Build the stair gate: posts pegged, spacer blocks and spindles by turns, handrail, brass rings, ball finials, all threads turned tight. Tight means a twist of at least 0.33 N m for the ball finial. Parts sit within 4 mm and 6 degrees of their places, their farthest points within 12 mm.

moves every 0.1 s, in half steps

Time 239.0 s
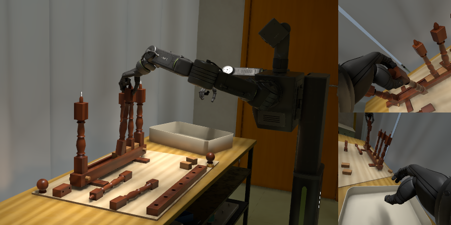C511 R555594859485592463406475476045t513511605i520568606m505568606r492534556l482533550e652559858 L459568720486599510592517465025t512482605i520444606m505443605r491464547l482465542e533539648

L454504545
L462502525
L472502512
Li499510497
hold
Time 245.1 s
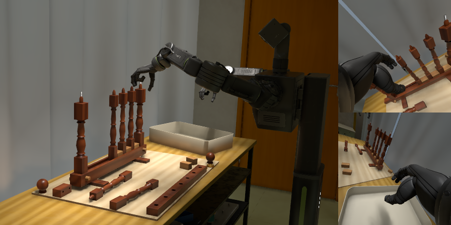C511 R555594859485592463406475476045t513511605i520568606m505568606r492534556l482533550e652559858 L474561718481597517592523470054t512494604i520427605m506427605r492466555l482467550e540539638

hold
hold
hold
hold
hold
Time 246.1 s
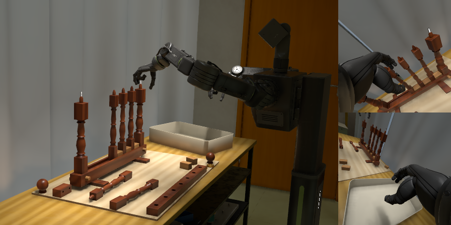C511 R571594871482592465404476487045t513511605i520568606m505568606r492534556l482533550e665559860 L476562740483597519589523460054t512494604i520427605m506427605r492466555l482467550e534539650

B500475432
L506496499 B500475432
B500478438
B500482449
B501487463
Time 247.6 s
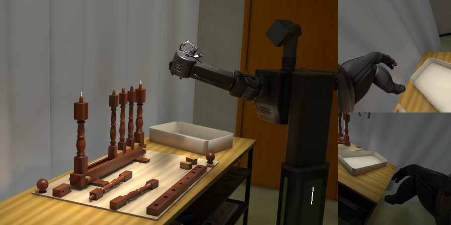C511 R663594910466592479411475538045t513511605i520568606m505568606r492534556l482533550e738559851 L514561847495597524555523420054t512494604i520427605m506427605r492466555l482467550e517539739

B507491468
B503497486
hold
hold
hold
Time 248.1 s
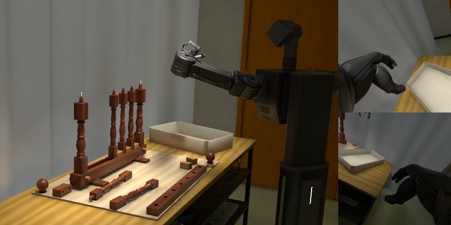C511 R669594910465592481412475542045t513511605i520568606m505568606r492534556l482533550e744559848 L517561852496597525552523418054t512494604i520427605m506427605r492466555l482467550e517540749

hold
hold
hold
hold
hold
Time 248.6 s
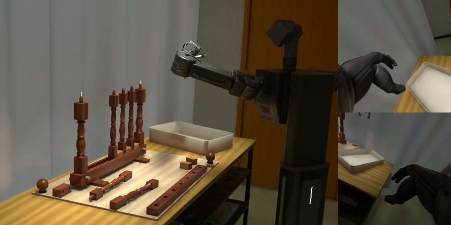C511 R669594911465592481412475542045t513511605i520568606m505568606r492534556l482533550e744559848 L517561853496597525552523418054t512494604i520427605m506427605r492466555l482467550e517539749

hold
hold
hold
L479522490500490498500
L456546479497482497500
L432572468497470497500
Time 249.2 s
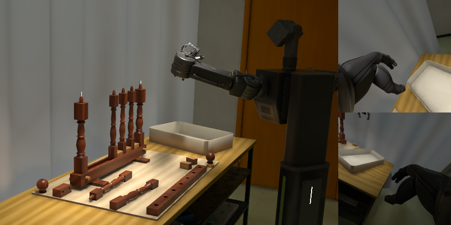C511 R669594911465592481412475542045t513511605i520568606m505568606r492534556l482533550e744559848 L514565851496597524557522421054t512494604i520427605m506427605r492466555l482467550e517541748

L416588463497464495500
L409598460497460495500
L407602459495460495500
L405602457495458495500e496528491
L405602457495458495500e497522495
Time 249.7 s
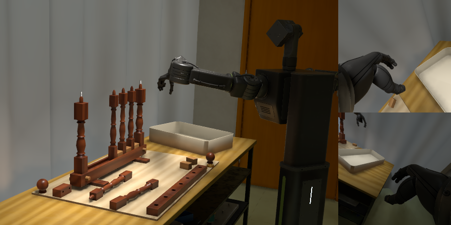C511 R669594910465592481412475542045t513511605i520568606m505568606r492534556l482533550e744559848 L495585844494598519577517438054t512494604i520427605m506427605r492466555l482467550e515548745

L405602457495458495500
L405602457495458495500
L405602457495458495500
L405602457495458495500
L405602457495458495500
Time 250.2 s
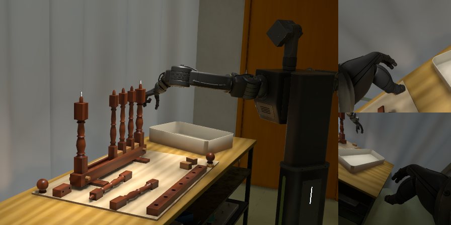C511 R669594910465592481412475542045t513511605i520568606m505568606r492534556l482533550e744559848 L478604837494599514591512460054t512494604i520427605m506427605r492466555l482467550e515553746

L405602457495458495500
L405602459495458495500e497520554
L405602459495458495500
L407602459495460497500
L411602458497462497500
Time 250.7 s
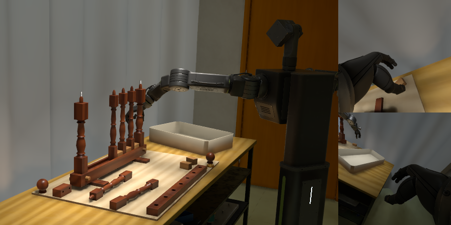C511 R669594910465592481412475542045t513511605i520568606m505568606r492534556l482533550e744559848 L457627828495600508599506489054t512494604i520427605m506427605r492466555l482467550e514558756

L427600457498470498500
L445596457498480498500
L466584458500488500500
L480566465
L489542476
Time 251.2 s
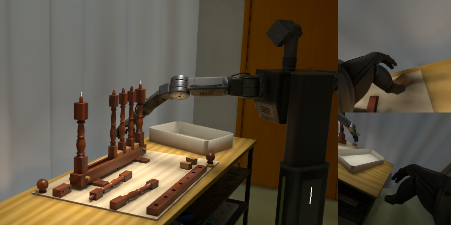C511 R669594910465592481412475542045t513511605i520568606m505568606r492534556l482533550e744559848 L447644820495600507600505501054t512494604i520427605m506427605r492466555l482467550e515567763

hold
hold
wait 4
L504498499
hold
hold
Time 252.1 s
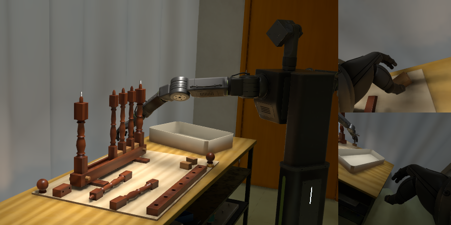C511 R669594910465592481412475542045t513511605i520568606m505568606r492534556l482533550e744559848 L447646819495600507600505501054t512494604i520427605m506427605r492466555l482467550e515569764

hold
L503504495t500496500i500504500m500503499
L503512493498498500500t500494500i500506500m500505499
L504522489m500505500
L504530489t500495500i500505500m500505500
L501534487500500500500t500496500i500505500m500504500
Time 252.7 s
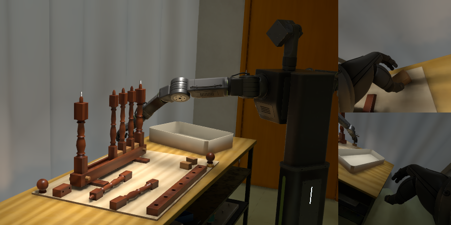C511 R669594910465592481412475542045t513511605i520568606m505568606r492534556l482533550e744559848 L447649818494600506600505502043t512488604i520433605m505432605r492466555l482467550e515570764

L501532487t500496500i500505500m500505500
L502522489t500496500i500505500m500504500
Lt500496500i500505500m500504500
Li500504500m500504500
Lt500497500i500504500m500504500
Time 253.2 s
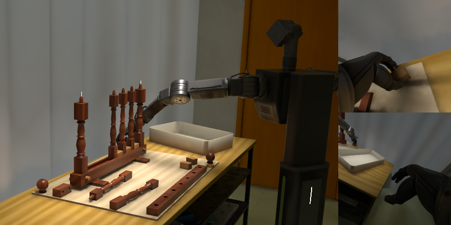C511 R669594910465592481412475542045t513511605i520568606m505568606r492534556l482533550e744559848 L447653817495600506600505502030t512483604i520440605m505439605r492466555l482467550e516572765

Lt500497500i500505500m500504500
Lt500496500m500504500
Lt500501500i499499500m500504500
Lt501497500i499502500m500501500
L503486505t501491499i499504499m500502499r500500498l501500498
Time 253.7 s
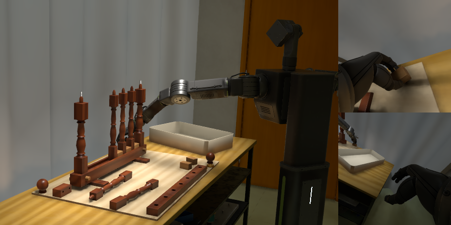C511 R669594910465592481412475542045t513511605i520568606m505568606r492534556l482533550e744559848 L447653817495600506600505502028t512483604i520442605m505443605r492466555l482467550e516572764

L508460517t501486497i499507498m500504498
L519428531r500500497
L533400540t501487497i499507498m499506498l500500498
L558394532r500500498
L588404511r500500498l500500498
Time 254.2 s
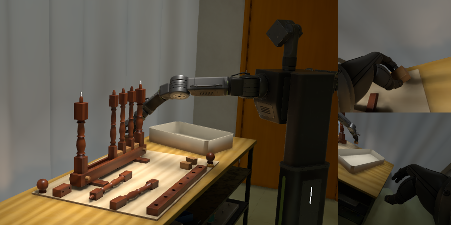C511 R669594910465592481412476542045t513511605i520568606m505568606r492534556l482533550e744559848 L451640822494600506600506502026t512481604i520443605m505442605r492466552l482467547e515566761

L615424491
L630438476r500500498l501499498
Re498500500 L637448472e502478426
L640452478r500500498l500500498e504482442
L640460496e502486473
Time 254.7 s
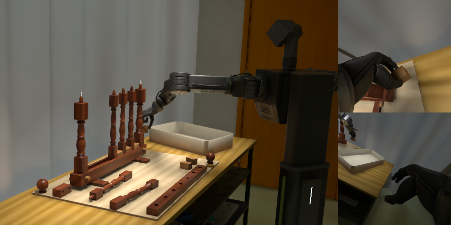C511 R669594910465592481412475542045t513511605i520568606m505568606r492534556l482533550e744559848 L475627819494600507600506502026t512481604i520443605m505443605r492466550l482466545e514560746

L640470523e500484516
L634480551r500499499l500499499e500458564
L624490573e503442608
L615494587e513434634
L611496595e526434646
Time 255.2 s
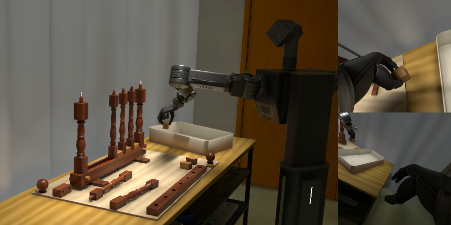C511 R669594911465592481412476542045t513511605i520568606m505568606r492534556l482533550e744559848 L501623829494600507600506502026t512481604i520443605m505443605r492466548l482465543e515552757

L606498593t500487497r500499499l500499499e538442645
L599498587e543458632
L586498575e545468613
L569498561e540480590
L548498543e530488561
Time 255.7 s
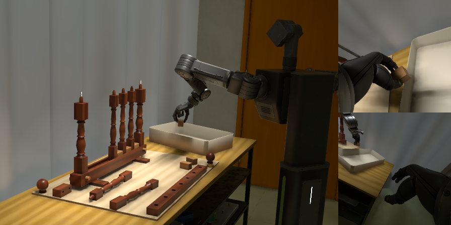C511 R669594911465592481412475542045t513511605i520568606m505568606r492534556l482533550e744559848 L520623846494600506600506502026t512481604i520443605m505442605r492465547l482464543e523543782

L527498523e518494535
hold
hold
hold
L500500498
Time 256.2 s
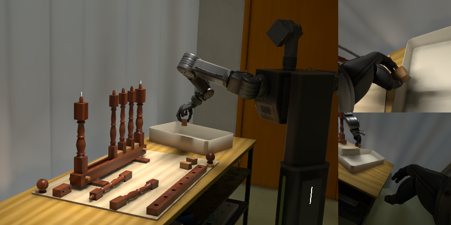C511 R669594910465592481412475542045t513511605i520568606m505568606r492534556l482533550e744559848 L524623849494600506600505502026t512481604i520443605m505442605r492465547l482464543e525542786

B500501501
B496506507
B488516518
B478527531
B471537543
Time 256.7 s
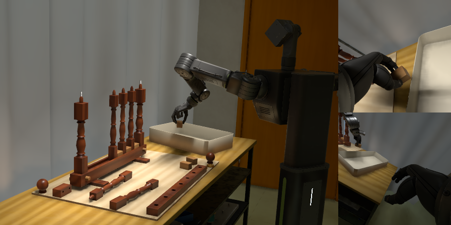C511 R656595904466592478410475536045t513511605i520568606m505568606r492534556l482533550e737559846 L515623833494600505599506508026t512481604i520443605m505442605r492465547l482464543e520542773

B465544552
B461549556
B460550557
B462547555
B466542550
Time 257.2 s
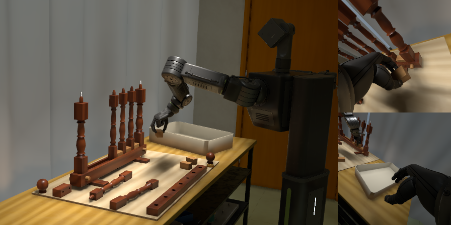C511 R615594872472592473405476517045t513511605i520568606m505568606r492534556l482533550e707559833 L490623775493600505596505528026t512481604i520443605m505442605r492465547l482464543e509542720

B473535541
B481525530
B489514517
B496507509
B499512512
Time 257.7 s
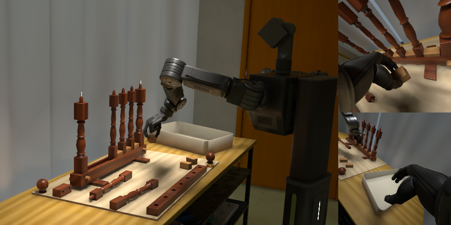C511 R601594858474592470404475509045t513511605i520568606m505568606r492534556l482533550e693559825 L485623751493600504593505536026t512481604i520443605m505442605r492465547l482464543e507543693

B499526524
B497541538
B496552549
B494560556
B494563559
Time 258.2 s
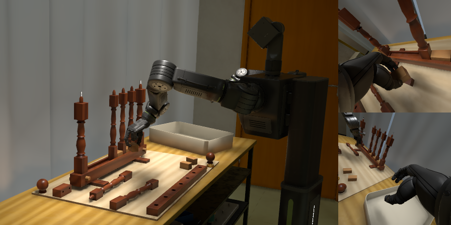C511 R561594831479592467403476494045t513511605i520568606m505568606r492534556l482533550e663559816 L464624707492600503586505550026t512481604i520443605m505442605r492465547l482464543e497543658

B493562559
B494558555
B495551548
B497540539
B498528527
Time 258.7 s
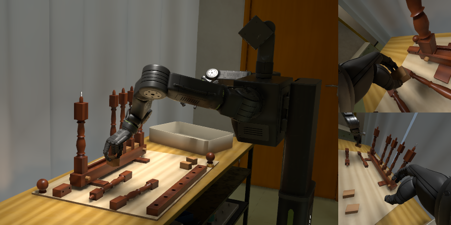C511 R526593795485592464406476477045t513511605i520568606m505568606r492534556l482533550e626559797 L452623656492600502576505565026t512481604i520443605m505442605r492465547l482464543e493542611

B499513513
hold
hold
hold
hold
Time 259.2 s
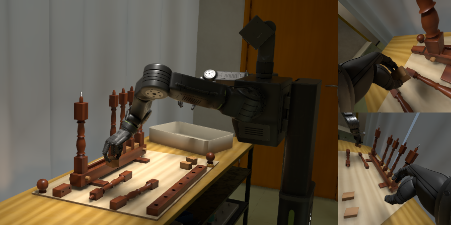C511 R525594795485592463406475476045t513511605i520568606m505568606r492534556l482533550e622559794 L452623655492600501575506565026t512481604i520443605m505442605r492465547l482464543e493543606

hold
hold
hold
hold
hold
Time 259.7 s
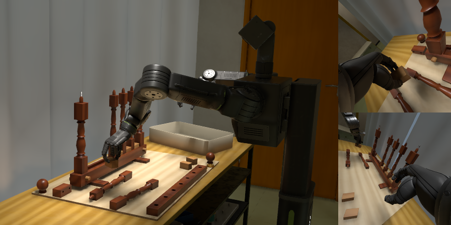C511 R524594794485592463406475476045t513511605i520568606m505568606r492534556l482533550e622559794 L452623654492600501575505566026t512481604i520443605m505442605r492465547l482464543e493543606

hold
hold
L500502516500510500500e498494519
L498504539500522502500e495494534
L498508564501536504500e493496544
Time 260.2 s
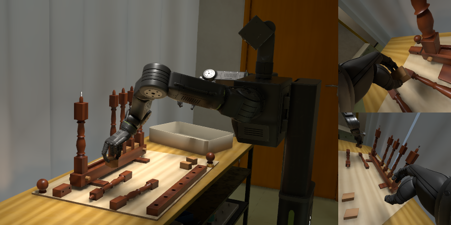C511 R524594794486592463406475476045t513511605i520568606m505568606r492534556l482533550e622559794 L451624657491600502579506561026t512481604i520443605m505442605r492465547l482464543e493542608

L497510580501544504500
L496512587499548504500
L495512591499550504500
L495512591501550504500
L496512593501550504500
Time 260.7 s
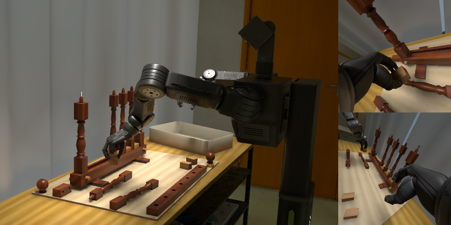C511 R524594794486592463406475476045t513511605i520568606m505568606r492534556l482533550e622559794 L450626675490599504594508532026t512481604i520443605m505442605r492465547l482464543e491543617

L495512591501550504500e490538531
L495512591501552504500e491544524
L495512591501552506500t502487497m501506498r499499500e491554523
L493512592501550506500e494548528
L495512591501550506500
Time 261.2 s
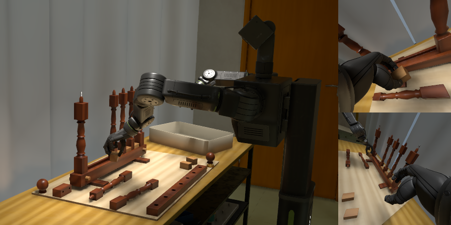C511 R524594794486592463406475476045t513511605i520568606m505568606r492534556l482533550e622559794 L449629694489599507599511497026t512481604i520443605m506443605r491464547l482464542e490551623

L493512592501550504500
L493512592501552504500
L489512590501550504500
L473516584503540503500e506526564
L455520577503530503500
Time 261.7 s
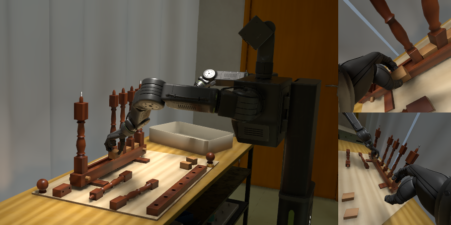C511 R524594794485592463406475476045t513511605i520568606m505568606r492534556l482533550e622559794 L447632713490599510593513466026t512481604i520443605m506443605r491464547l482464542e490556633

L446520561
L446518544
L462510523
L479506509
L492500500
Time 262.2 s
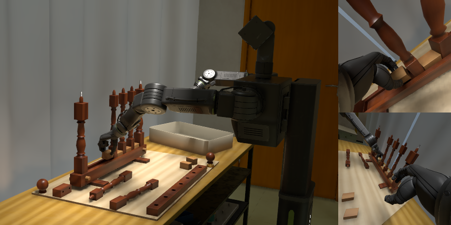C511 R524594794486592463406475476045t513511605i520568606m505568606r492534556l482533550e622559794 L438635720490599511591514461026t512481604i520443605m506443605r491464547l482464542e492562643

hold
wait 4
L501498496
L501498494
hold
hold
